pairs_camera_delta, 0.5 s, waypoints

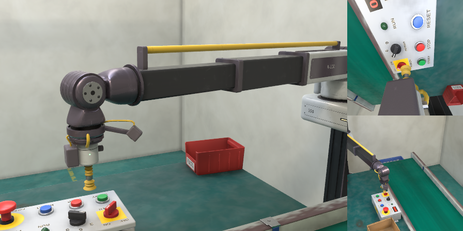R -163 141 698, 0 97 24, -43 -22 88, 40. Camera 463, 0 -97 -24

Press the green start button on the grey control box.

position x=+10 y=+13 z=+60
